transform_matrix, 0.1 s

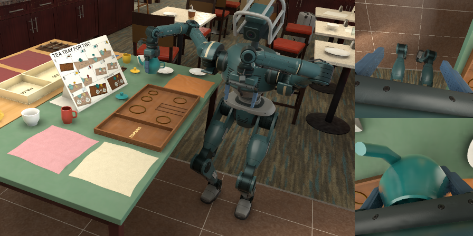R 136 -549 96, -1 1 -100, -99 -14 0, 97. L 408 84 189, 0 0 -100, 0 -100 0, 110. Base. Camera 1682 444 810, -77 -40 -49, -49 87 8
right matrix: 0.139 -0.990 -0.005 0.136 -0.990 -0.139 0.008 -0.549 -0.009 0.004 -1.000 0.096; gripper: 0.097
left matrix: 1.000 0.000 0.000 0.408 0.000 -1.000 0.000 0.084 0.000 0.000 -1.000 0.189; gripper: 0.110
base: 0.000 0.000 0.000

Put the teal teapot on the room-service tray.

right matrix: 0.281 -0.960 -0.002 0.172 -0.960 -0.281 0.004 -0.534 -0.005 0.001 -1.000 0.098; gripper: 0.089
left matrix: 1.000 0.000 0.000 0.408 0.000 -1.000 -0.001 0.084 0.000 0.001 -1.000 0.189
